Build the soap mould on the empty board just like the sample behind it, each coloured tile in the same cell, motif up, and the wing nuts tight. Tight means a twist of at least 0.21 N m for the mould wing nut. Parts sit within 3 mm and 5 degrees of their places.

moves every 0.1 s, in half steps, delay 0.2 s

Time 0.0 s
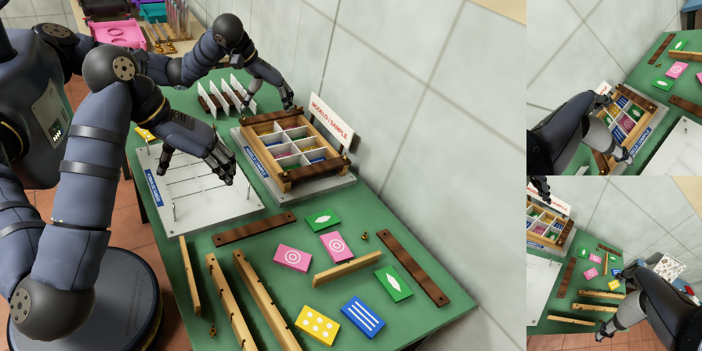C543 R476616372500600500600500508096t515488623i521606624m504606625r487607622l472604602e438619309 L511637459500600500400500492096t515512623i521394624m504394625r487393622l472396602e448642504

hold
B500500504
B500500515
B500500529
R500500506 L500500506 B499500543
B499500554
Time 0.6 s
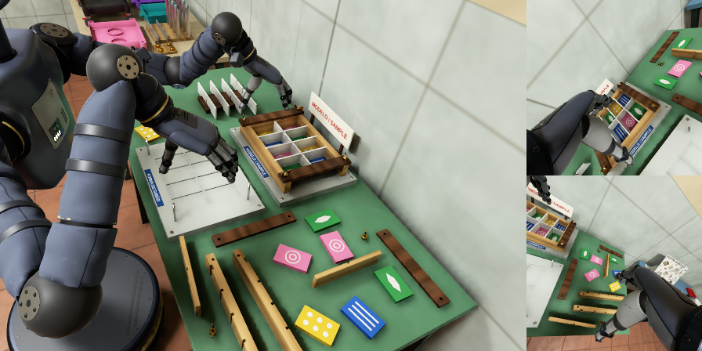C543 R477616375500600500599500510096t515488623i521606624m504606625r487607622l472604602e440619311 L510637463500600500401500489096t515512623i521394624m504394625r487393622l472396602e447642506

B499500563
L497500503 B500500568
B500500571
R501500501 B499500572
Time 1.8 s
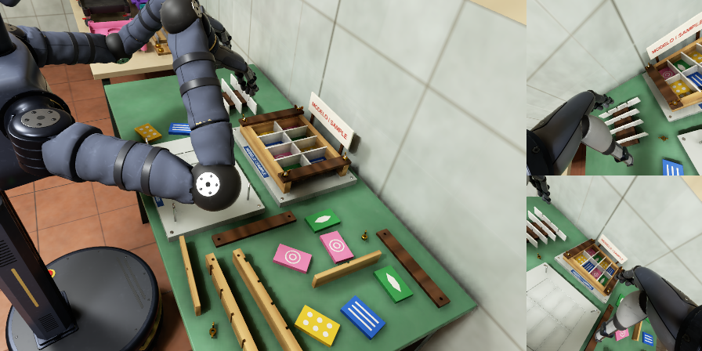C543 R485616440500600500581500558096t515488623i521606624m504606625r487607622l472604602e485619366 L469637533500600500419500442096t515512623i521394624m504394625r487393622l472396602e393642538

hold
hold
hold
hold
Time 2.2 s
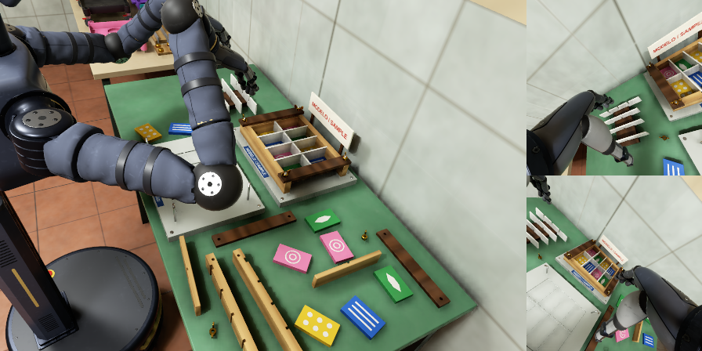C543 R485616439500600500581500558096t515488623i521606624m504606625r487607622l472604602e485619367 L470637533500600500419500442096t515512623i521394624m504394625r487393622l472396602e392642538

R499502501501500501500
R499504504503502506500
R497510509504502510500e498502496
R493516516508504518500e497500492
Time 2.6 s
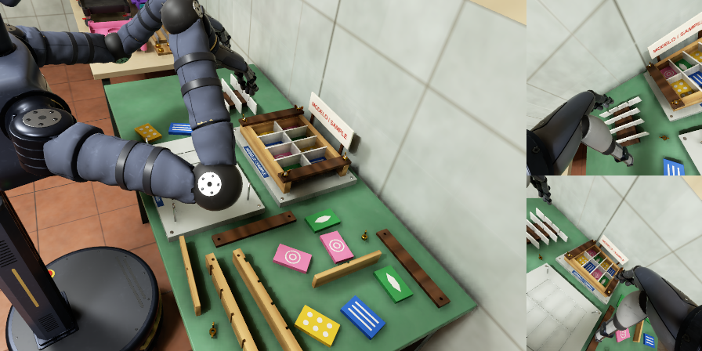C543 R485617440499600501581500558096t515488623i521606624m504606625r487607622l472604602e485619366 L470637533500600500419500442096t515512623i521394624m504394625r487393622l472396602e392642538

R489520520512506525500e495502487
R486524523514510532500e495504485
R487526526515514539500e495508482
R484526529518518548500e494510480
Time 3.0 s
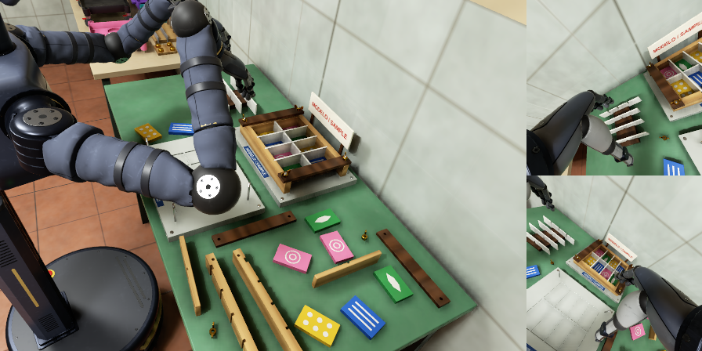C543 R482620444484598508583509555096t515488623i521606624m504606625r487607622l472604602e485620365 L470637533500600500419500442096t515512623i521394624m504394625r487393622l472396602e392641538

R482526533520524555500e492508479
R484524534521530562500e489508471
R488520536522538570500e488506469
R497514535520546580500e488510472
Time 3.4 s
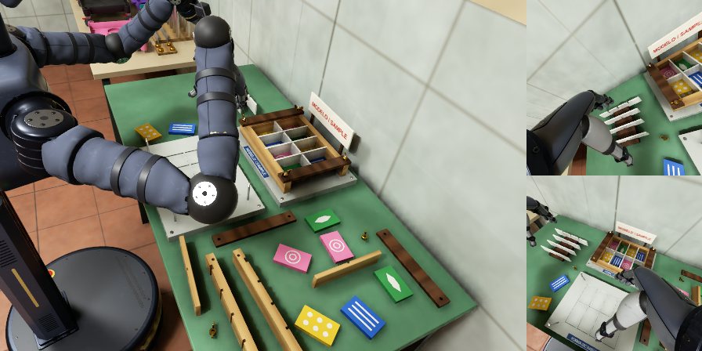C543 R477626452451583526582535545096t515488623i521606624m504606625r487607622l472604602e484621361 L470637533500600500419500442096t515512623i521394624m504394625r487393622l472396602e393642538

R511508535521554589500e487512471
R529504533519562596500e484510465
R553500528517570601500e481506459
R580504518516576609500e479506461
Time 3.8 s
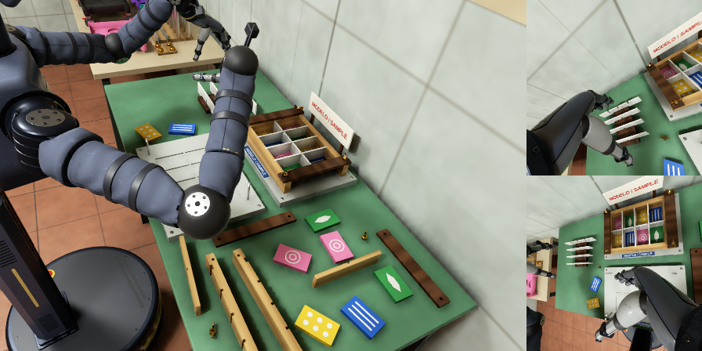C543 R477627461428535560559576526096t515488623i521606624m504606625r487607622l472604602e481624354 L470637533500600500419500442096t515512623i521394624m504394625r487393622l472396602e392642538

R609514504516582614500e476508458
R635528485514590618500e476506461
R660548459514596621500e475500460
R676570428519600623500e474500461
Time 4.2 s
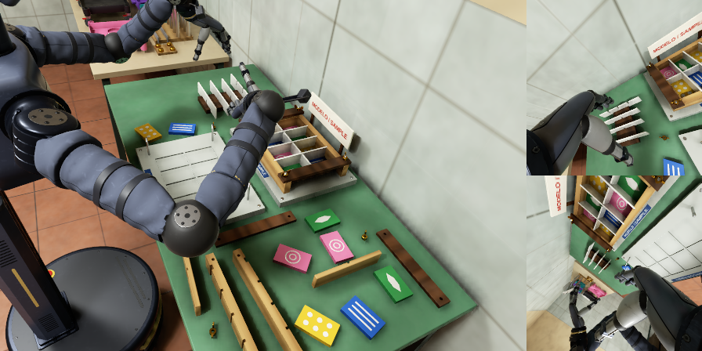C543 R499626465473479594494598520096t515488623i521606624m504606625r487607622l472604602e477625346 L470637533500600500419500442096t515512623i521394624m504394625r487393622l472396602e392642538

R681584393524604620500e474502464
R678588365530608611500e475494465
R667576350539608598500
R652548346549606582500
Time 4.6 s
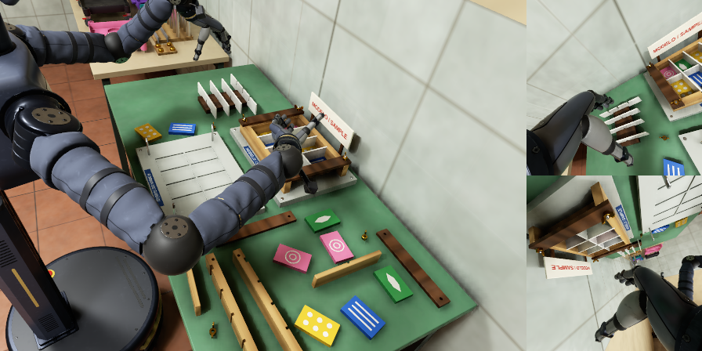C543 R542643446567483573447558562096t515488623i521606624m504606625r487607622l472604602e471625338 L470637533500600500419500442096t515512623i521394624m504394625r487393622l472396602e392641538

R636522351557602568500
R617502357564598555500
R596496365566594546500
R573498371569592541500e513498515
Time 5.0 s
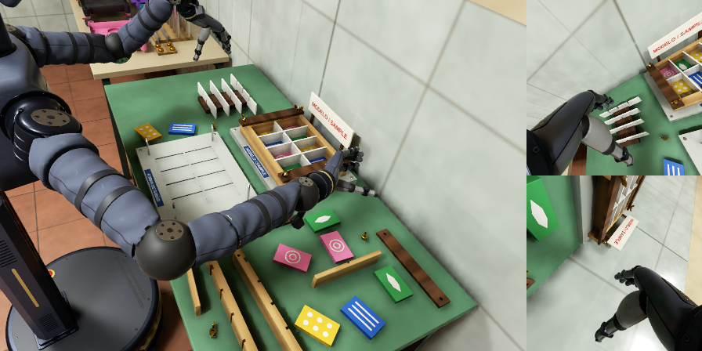C543 R576653409598522503497501600096t515488623i521606624m504606625r487607622l472604602e469625335 L470637533500600500419500442096t515512623i521394624m504394625r487393622l472396602e393642538

R552504376569588535500
R531508383566586529500
R513518394564582528500
R498524407560578524500e513498515
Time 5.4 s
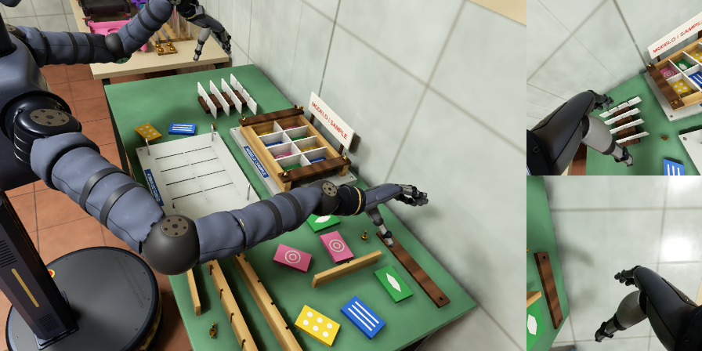C543 R589656378572560464565463567096t515488623i521606624m504606625r487607622l472604602e471625338 L470637533500600500419500442096t515512623i521394624m504394625r487393622l472396602e393642538

R487526421557576521500e507494513
R479524435551572518500e509496514
R472526448544566517500e509498514
R469524460540560516500e507500513
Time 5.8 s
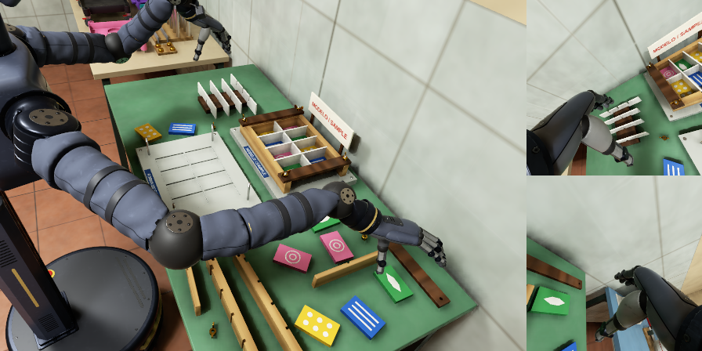C543 R586664357535587466593462499096t515488623i521606624m504606625r487607622l472604602e473625340 L470637533500600500419500442096t515512623i521394624m504394625r487393622l472396602e392642538

R467520468536554515500e507496510
R467516477530548515500
R470514485524542512500
R474514489520534511500
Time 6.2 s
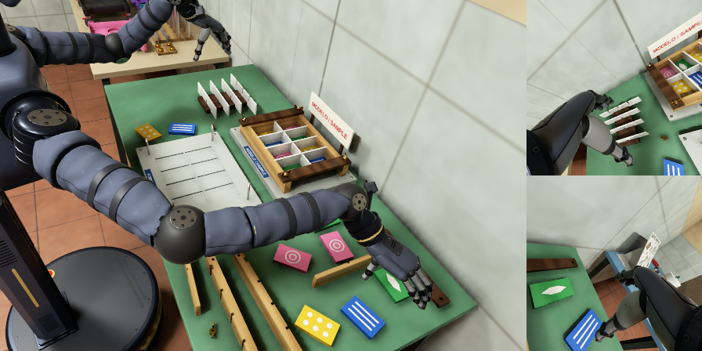C543 R578670349512598484584481449096t515488623i521606624m504606625r487607622l472604602e474624342 L470637533500600500419500442096t515512623i521394624m504394625r487393622l472396602e392642538

R477510492516528509500
R481506493512522508500
R487504496509514505500
R493502499506508503500
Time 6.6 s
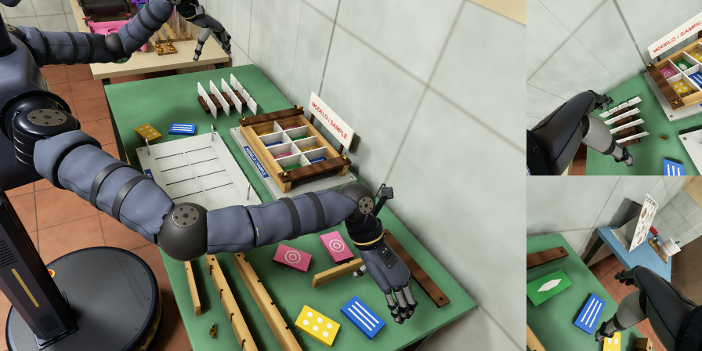C543 R572673347502600497569497428096t515488623i521606624m504606625r487607622l472604602e475624344 L470637533500600500419500442096t515512623i521394624m504394625r487393622l472396602e392642538

R497500500501504501500
hold
hold
hold
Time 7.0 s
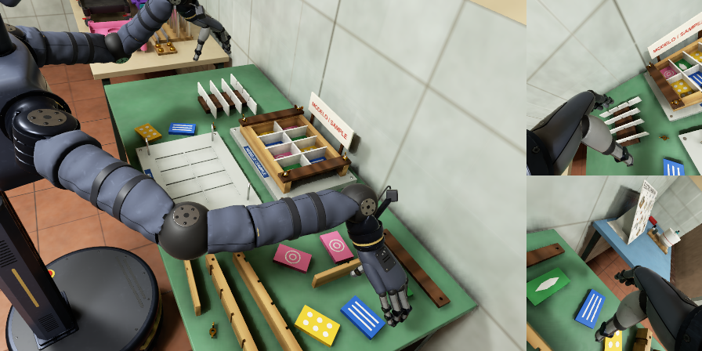C543 R571673347500600500565500424096t515488623i521606624m504606625r487607622l472604602e476624344 L470637533500600500419500442096t515512623i521394624m504394625r487393622l472396602e393642538

hold
Ri501500500r500492501l500498501
Ri502500500m501500500r500462496l502480507
Ri502500500m502500500r502438471l505449498
Rm502500500r502448450l507439471
Rr503476452l505461452
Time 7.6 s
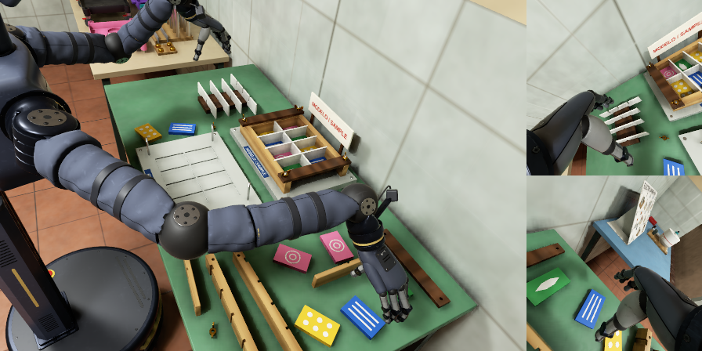C543 R571673347500600500565500424096t515488623i523605624m505606625r487579621l473590608e476624345 L470637533500600500419500442096t515512623i521394624m504394625r487393622l472396602e393642538

Rl502487463
Rl500501486
Rr500500498l501500498
R499514501t500503501i500496501m500499500r500500499l500501497 L490502502500504500500
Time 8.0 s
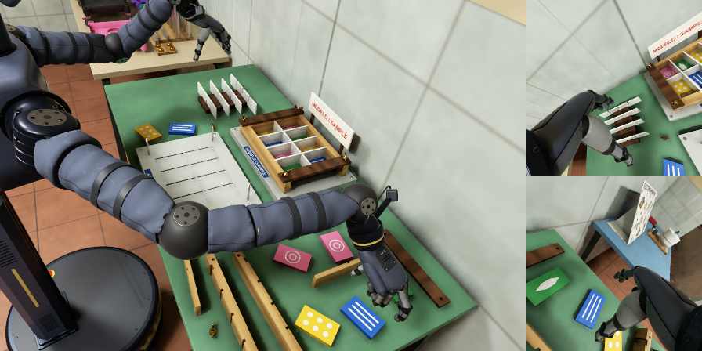C543 R571673347500600500565500424096t515488623i523606624m506606625r490540568l479538564e476624345 L470637533500600500419500442096t515512623i521394624m504394625r487393622l472396602e393642538

R499538501t500511503i500492503m500494501r500500498l500500497 L476508505500512500500e468502525
R499556501t500503501i500497501m500498500r500500499 L458516510500520500500e440500545
R497564500t500499500i501502500m500499500 L440522514500528500500e421506552
R497558500r500500501 L431526515500532500500e416520542
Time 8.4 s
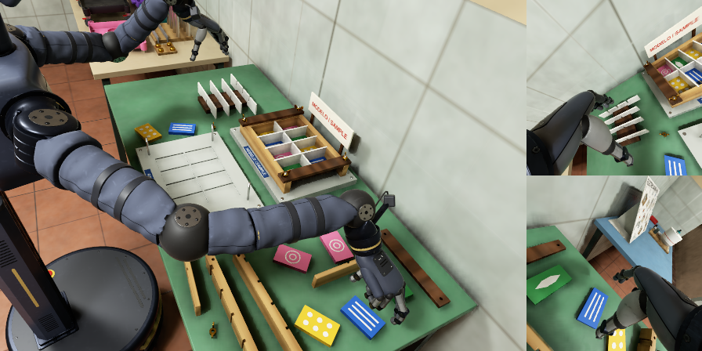C543 R571679347500600500565500424093t515494625i523600626m506603626r490540565l478539560e476625345 L466638533500600500415500447096t515512623i521394624m504394625r487393622l472396602e389642541

R499540501 L430526516499534501500e419528530
R500524500i500501500 L431526515499534501500e419530525
L431526515497534500500
L431526515499532501500
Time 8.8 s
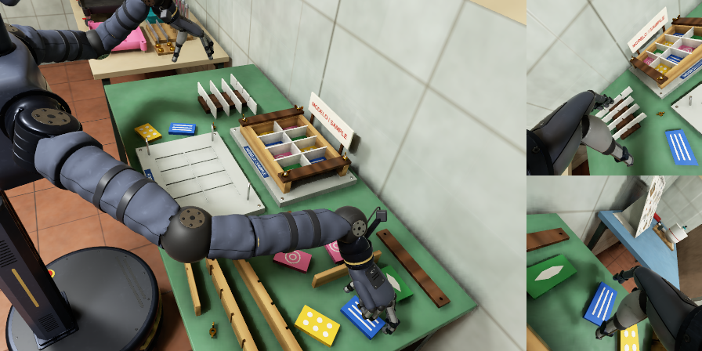C543 R570690347500600500565500424096t515491624i524602626m506603626r490540566l478539560e476629346 L451644537500600501405500469096t515512623i521394624m504394625r487393622l472396602e372645550

L430526516500532500500
L431526515500534500500
L433526516499534501500
L433526516499532501500
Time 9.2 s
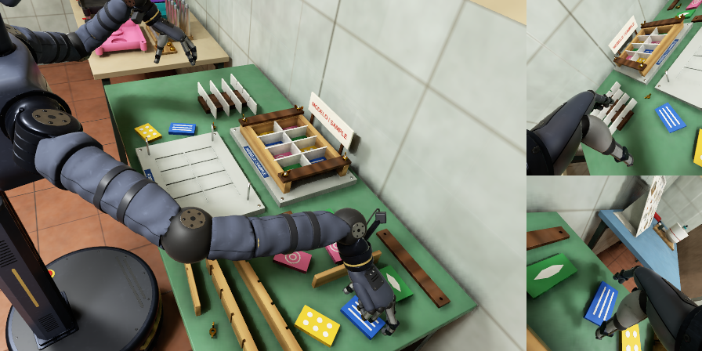C543 R570690347500600500565500424096t515491624i524603625m506603626r490540566l478539560e476630346 L436650540500600501400500495096t515512623i521394624m504394625r487393622l472396602e354651554

L431526515499532501500
L437524514500530500500
L447520513500526500500
L461516507499520501500
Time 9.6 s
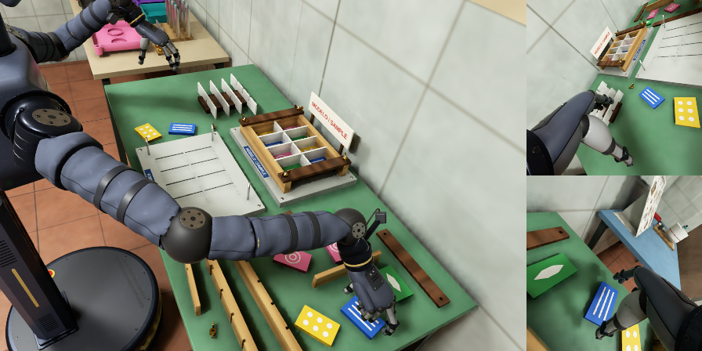C543 R570690347500600500565500424096t515491624i524603625m506603626r490540566l478539560e476630346 L421656543500600500402500520096t515512623i521394624m504394625r487393622l472396602e335652554

L475510506499512501500
L486506503500506500500
hold
L499500501
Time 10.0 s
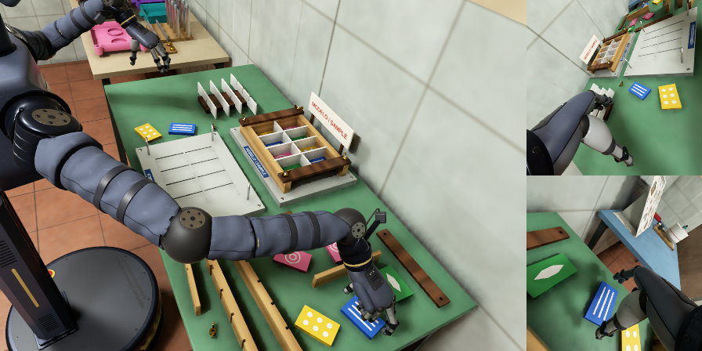C543 R570690347500600500565500424096t515491624i524603625m506603626r490540566l478539560e476630346 L413659545500600500405500533096t515512623i521394624m504394625r487393622l472396602e324651553

hold
L500500500
hold
hold
R500516500
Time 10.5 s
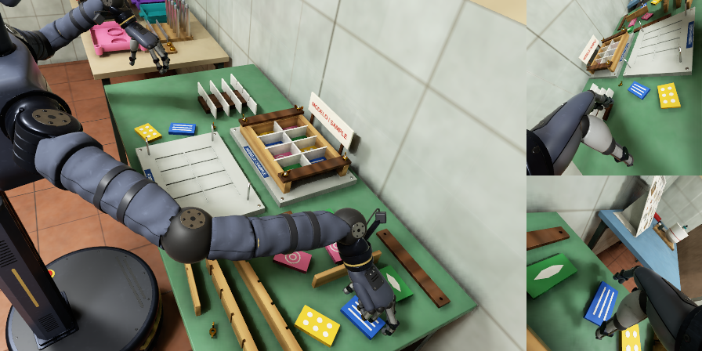C543 R570690347500600500565500424096t515491624i524603625m506603626r490540566l478539560e476630346 L413659545500600500406500533096t515512623i521394624m504394625r487393622l472396602e323651553

R501530499500498500500
R501532499
R500526497
R500518500
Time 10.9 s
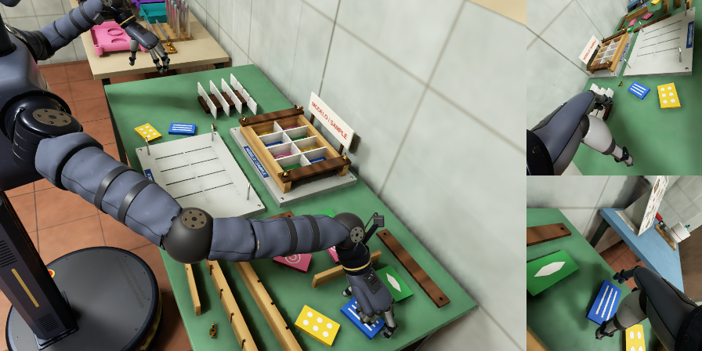C543 R570694347500600500566500424096t515491624i524603625m506603626r490540566l478539560e476631347 L413659545500600500406500533096t515512623i521394624m504394625r487393622l472396602e323651553

R499510501
hold
hold
R500500500t500506500i500496500m500497499
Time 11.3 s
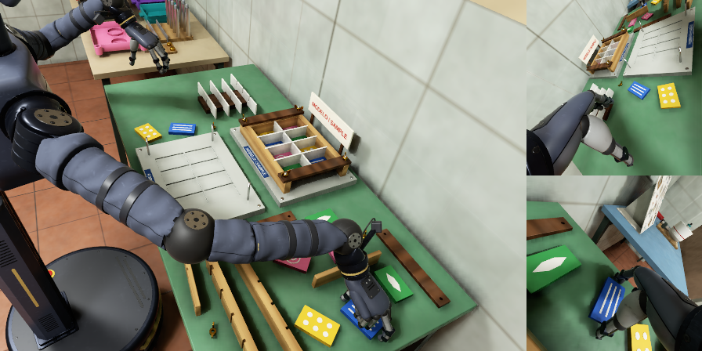C543 R570698347500600500566500425096t515491624i524603625m506603626r490540566l478539560e476633348 L413659545500600500406500533096t515512623i521394624m504394625r487393622l472396602e323651553

Ri500489500m500489499
Rt500506500i500495500m500490500
Ri500499500
Rt500511502i500497501m500498501r500500499
Rt500527501i499488501m500490500r500500497l501501498
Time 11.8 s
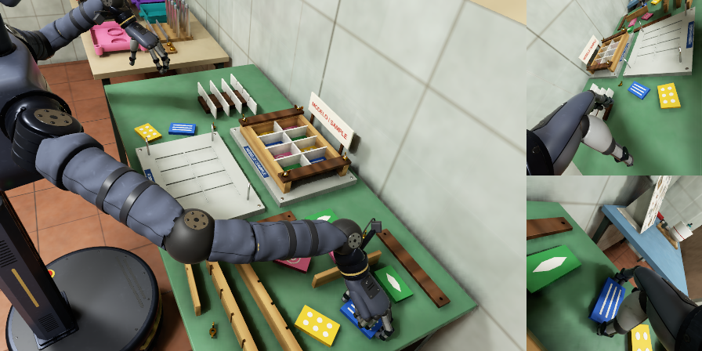C543 R570698347500600500566500425086t515495624i524596625m506595625r490540566l478539560e476633348 L413659545500600500406500533096t515512623i521394624m504394625r487393622l472396602e324651553

Rt501541498i499481501m500482499
Rt502544496i498478501m500478498r500500497l501500497
Rm500477497r500500497l500500497
Rr500500497
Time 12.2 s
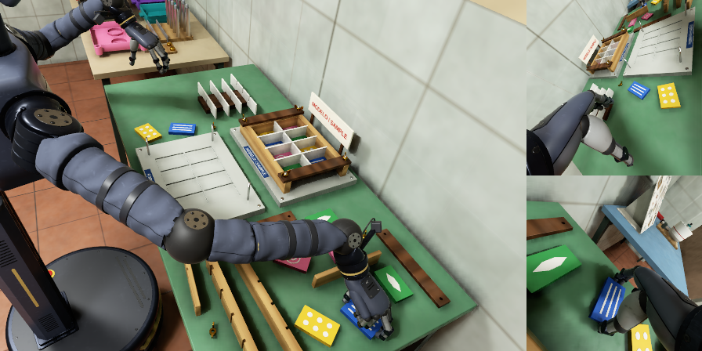C543 R570698347500600500566500425082t515499625i524596626m506596625r490540564l479539558e476633348 L413659545500600500406500533096t515512623i521394624m504394625r487393622l472396602e324651553

Ri499478500r500500497l500500498
Rr500500497l501501498
hold
Rm499478498r500501498l500501498
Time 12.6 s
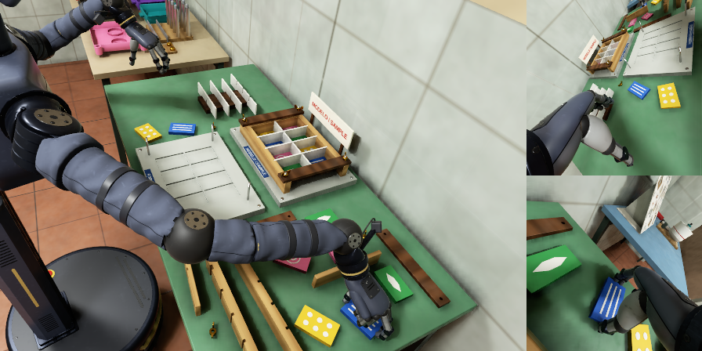C543 R570698347500600500566500425082t515499625i524595626m506595625r490540560l479539555e476633348 L413659545500600500406500533096t515512623i521394624m504394625r487393622l472396602e324651553

R500492500
R499484501
R497472503t503544496r499501499l500501499
R495460509499496499500
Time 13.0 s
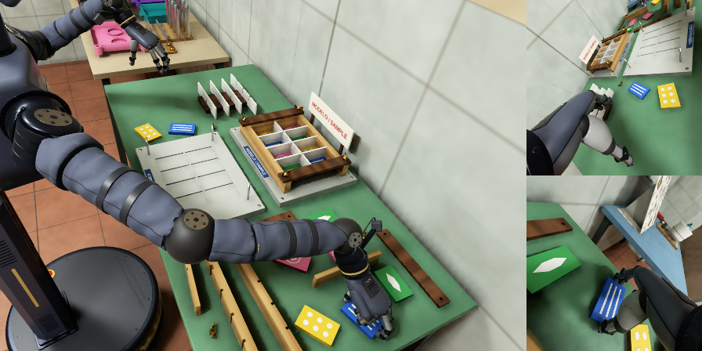C543 R570698347500600500566500425082t515499625i524595625m506595625r491541558l479541552e476633348 L413659545500600500406500533096t515512623i521394624m504394625r487393622l472396602e324651553

R488448519500492500500
R480442533500488500500r500501499l500500499e487470471
R469438547500484500500
R458436562500478500500
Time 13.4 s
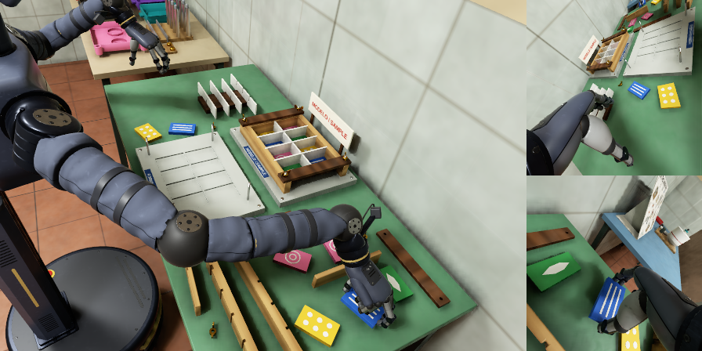C543 R569688350500600500569500427082t515499625i524595625m506595625r490542557l478542552e475629344 L413659545500600500406500533096t515512623i521394624m504394625r487393622l472396602e324651553

R450452573501472501500
R444470582501470501500
R440480584500468503500
R437484584500468503500
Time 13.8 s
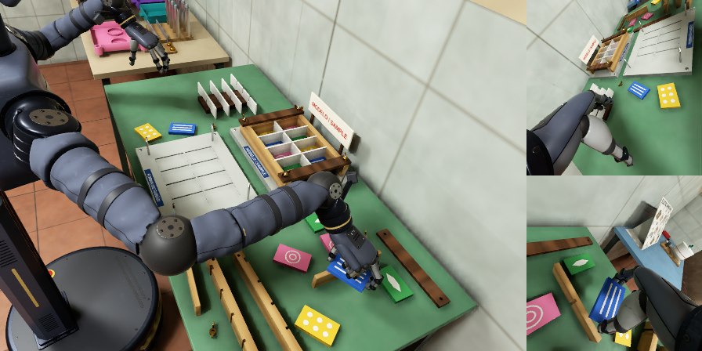C543 R559676365501600500581499441082t515499625i524595625m506595625r490542556l478541551e470624337 L413659545500600500406500533096t515512623i521394624m504394625r487393622l472396602e324651553

R436484582501468501500
R433482582501468501500
R431482578500468500500
R430484577500468500500
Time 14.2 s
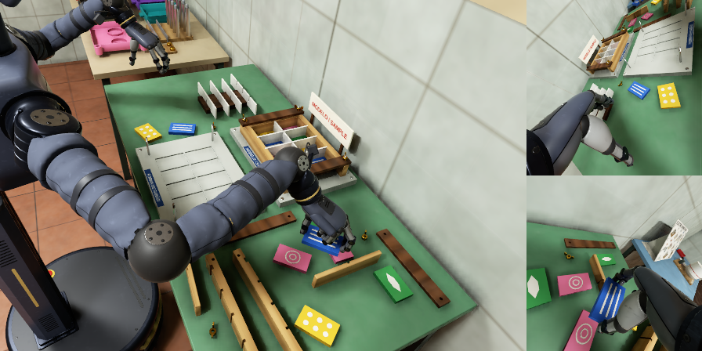C543 R545672383501600500593499462082t515499625i524595625m506595625r490542556l478541551e467622333 L413659545500600500406500533096t515512623i521394624m504394625r487393622l472396602e324651553

R428484575500468503500
R427484574500468503500
R425482573501468501500e506496506
R424482571501468501500e509494508
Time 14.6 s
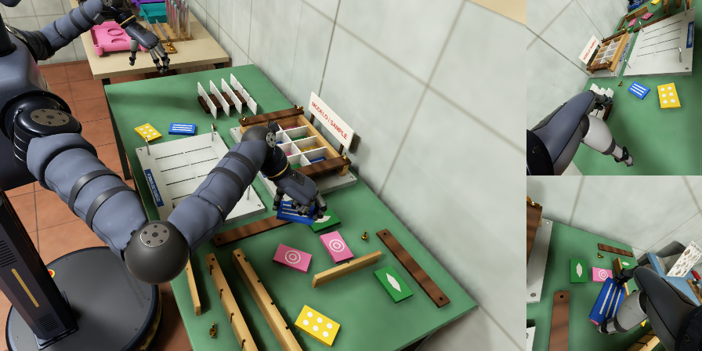C543 R531669398501600499598499482082t515498625i524595625m506595625r490542556l478541551e466622332 L413659545500600500406500533096t515512623i521394624m504394625r487393622l472396602e324651553

R421484569501470501500e512498514
R420488567501470501500e515502519
R421496566500468500500
R418508563499468501500
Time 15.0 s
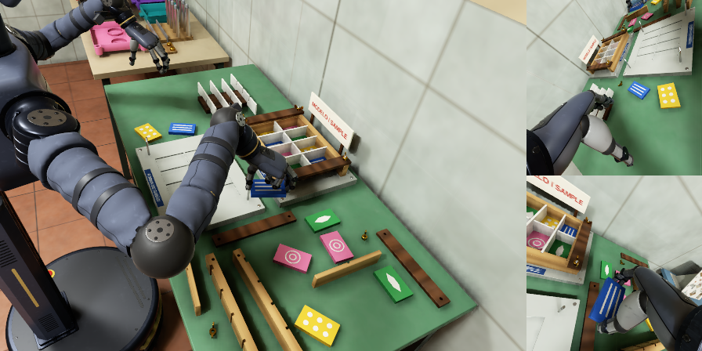C543 R512665416501600500600499509082t515498625i524595625m506595625r490542556l478541551e468621334 L413659545500600500406500533096t515512623i521394624m504394625r487393622l472396602e324652553

R418522560500470503500
R424534554501474501500
R440560543500480500500
R458580529500486500500
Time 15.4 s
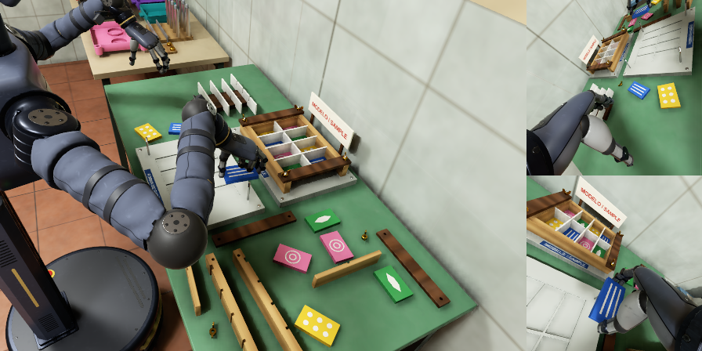C543 R494668430500600500595500532082t515498625i524595625m506595625r490542556l478541551e472624340 L413659545500600500406500533096t515512623i521394624m504394625r487393622l472396602e324651553

R474578516501490501500e503522511
R483564509501494501500
R490544504
R494528503500498500500
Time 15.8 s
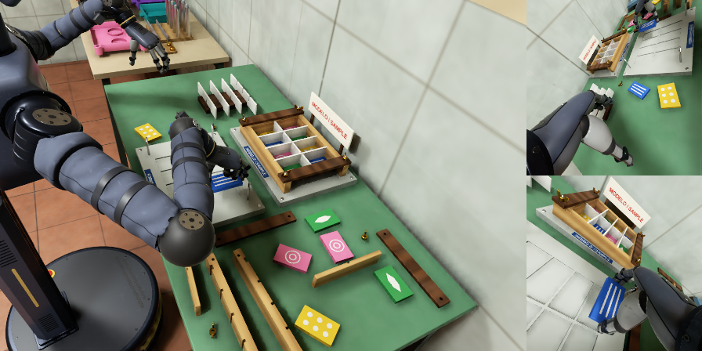C543 R486683436500600500591500542082t515498625i524595625m506595625r490542556l478541551e475630344 L413659545500600500406500533096t515512623i521394624m504394625r487393622l472396602e323651553

R497512503
hold
hold
hold
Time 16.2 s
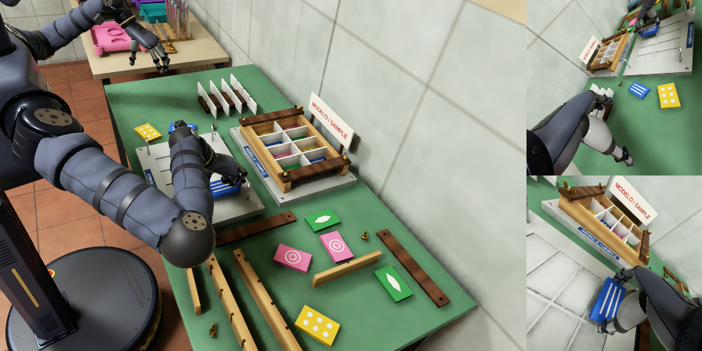C543 R485689436500600500590500543082t515498625i524595625m506595625r490542556l478541551e475632346 L413659545500600500406500533096t515512623i521394624m504394625r487393622l472396602e323651553

hold
R501506499501500501500t504543496r500501500
R500514497
R500516497
R499512499
R500510500t501544495m500479497
R500508500t500533499i499483501m500484499
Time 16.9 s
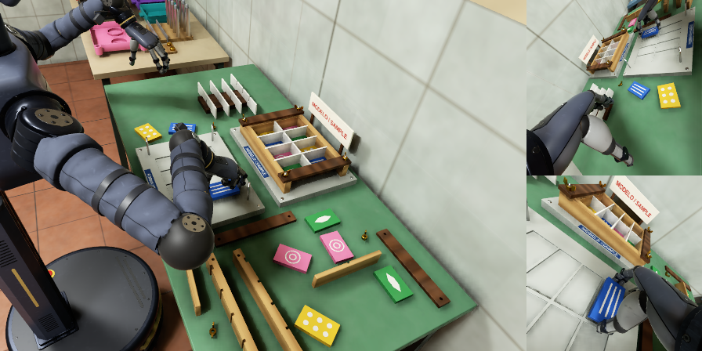C543 R485691436500600501590500543082t517498625i524595625m506595625r490543556l478541551e475633345 L413659545500600500406500533096t515512623i521394624m504394625r487393622l472396602e323651553

R500506500t500511501i500494501m500495500
Rt500499500i500501500m500501500
Rt500498500i500502500m500502500
Rt500498500i500503500m500503500
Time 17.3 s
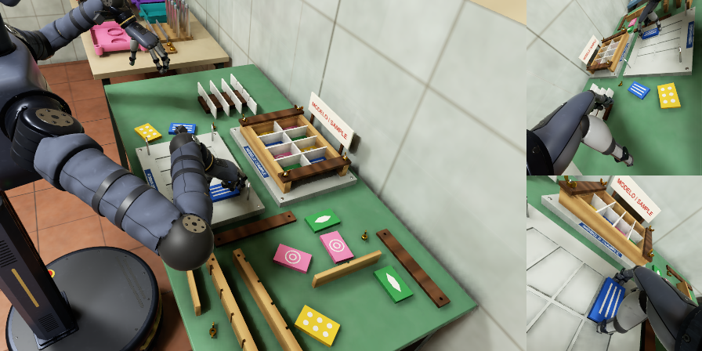C543 R485693436500600501590500543083t517498625i524595626m506595625r490543556l478541551e474634345 L413659545500600500406500533096t515512623i521394624m504394625r487393622l472396602e323651553

Rt500498500i500504500m500504500
Rt500497500i500504500m500506500r500498503l500499504
Rt499498500m500506500r500499503l500499503
R500500500m500505500r500498506l501498506
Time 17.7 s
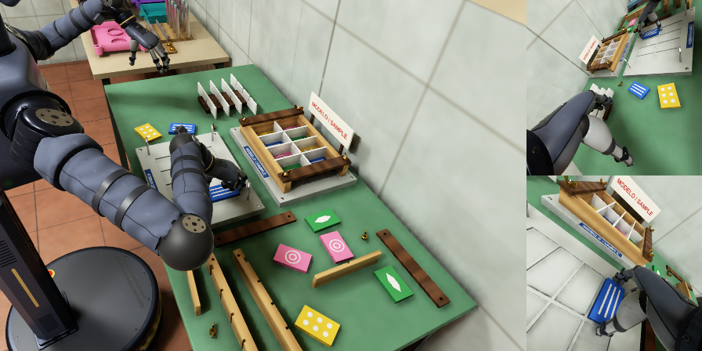C543 R485693436500600501590500543090t517494624i524599625m506598625r490543556l478541551e474634345 L413659545500600500406500533096t515512623i521394624m504394625r487393622l472396602e323651553

Rt499500500r500500504l501500503
Rr500500504l500500503
Rm501501500r500500502l500500502
Rm501500500r500500502
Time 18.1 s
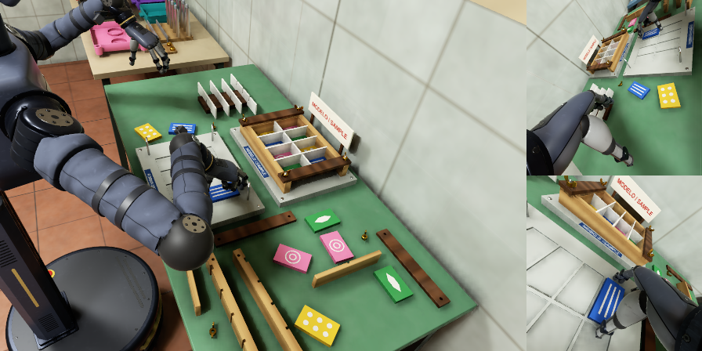C543 R485693436500600501590500543096t516492624i524602625m506604625r490541562l479540556e474634345 L413659545500600500406500533096t515512623i521394624m504394625r487393622l472396602e323651553

Rr500500502
Rm500498500l501500501
R500496500r500499501
R501474499500502500500r500499501
R504448496
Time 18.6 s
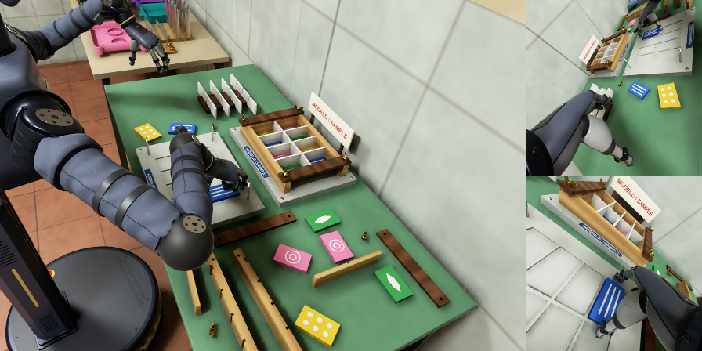C543 R485693436500600501590500543096t515492624i524602625m507604625r490541565l479540559e474634345 L413659545500600500406500533096t515512623i521394624m504394625r487393622l472396602e323651553

R511424488500504500500
R521410478500508500500t500499500i500501500m500501500
R535412467500512500500
R547428454500516500500i500501500
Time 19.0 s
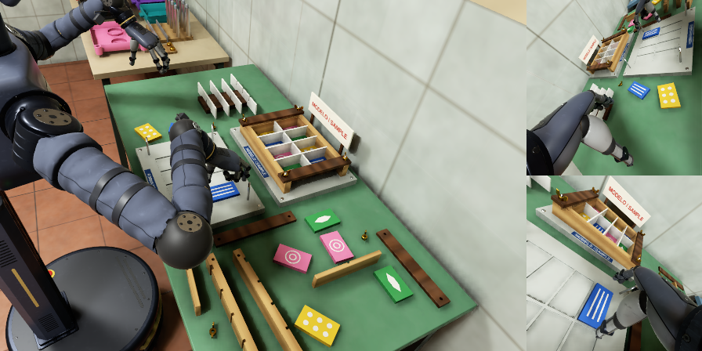C543 R487680434500600501592500540096t515492624i524602625m507603625r490540566l479540559e474630343 L413659545500600500406500533096t515512623i521394624m504394625r487393622l472396602e323651553

R559460438499522501500
R567488426499526501500
R569506422500526500500
R569512419500526500500
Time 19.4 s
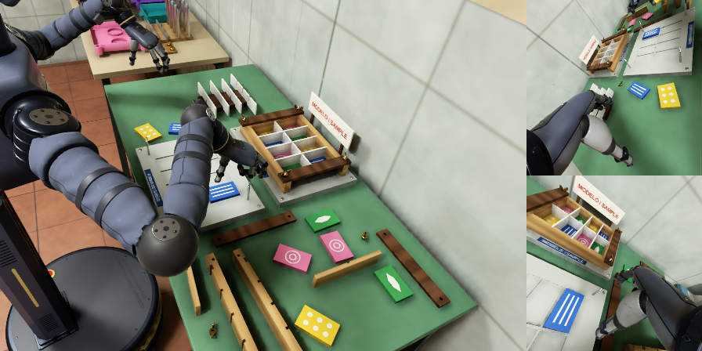C543 R498667423499600501596501527096t515491624i524603625m507604625r490540566l479540559e469623336 L413659545500600500406500533096t515512623i521394624m504394625r487393622l472396602e323651553

R566516416500528500500
R561516415499528499500
R559516415499526499500
R557514414499526499500
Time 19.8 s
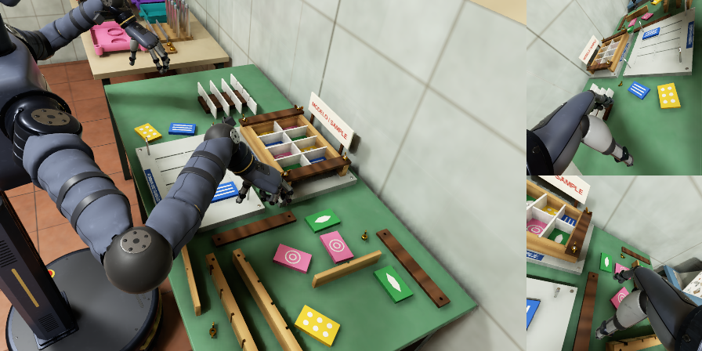C543 R513670404499600501600501506096t515491624i524603625m507604625r490540566l479540559e461620326 L413659545500600500406500533096t515512623i521394624m504394625r487393622l472396602e323651553

R554514411499528499500
R551516408500528500500
R549516408501526499500
R546516408499526499500
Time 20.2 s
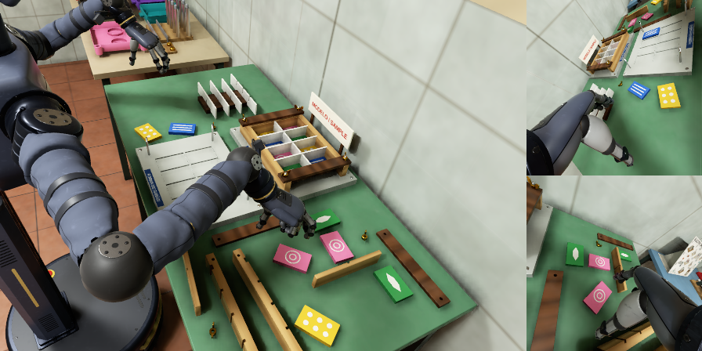C543 R525674385499600500599501485096t515491624i524603625m507604625r490540566l479540559e455617322 L413659545500600500406500533096t515512623i521394624m504394625r487393622l472396602e323651553

R543520408499526499500e490500490
R540528408500526500500e493502493
R539536410500524500500e498504496
R533544413499522499500
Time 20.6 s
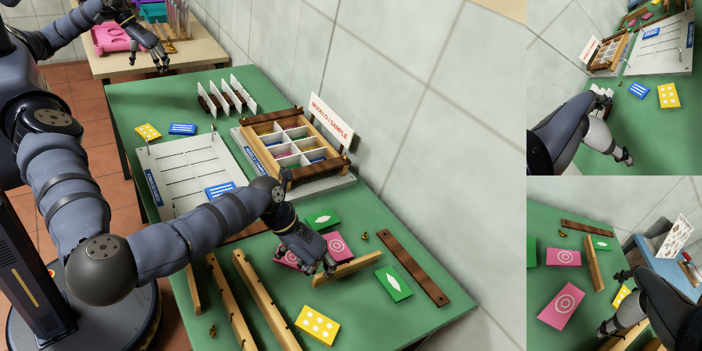C543 R535678364499600501594501466096t515491624i524603625m507604625r490540566l479540559e452615319 L413659545500600500406500533096t515512623i521394624m504394625r487393622l472396602e324652553

R525544427499520499500
R518536443499516499500
R513526460499510499500
R509518476499506499500
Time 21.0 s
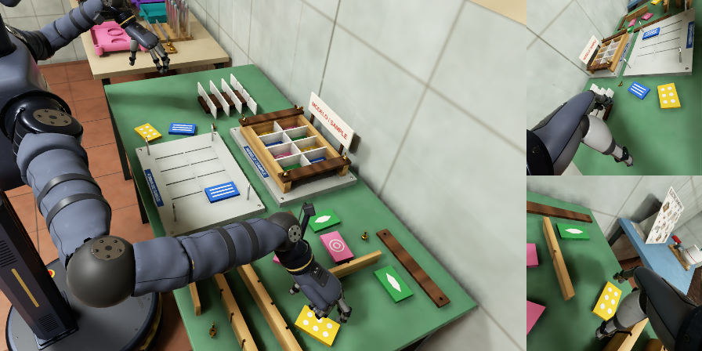C543 R542687346499600501587501451096t515491624i524603625m507604625r490540566l479540559e452616319 L413659545500600500406500533096t515512623i521394624m504394625r487393622l472396602e324651553

R503508489
R500502497
hold
hold
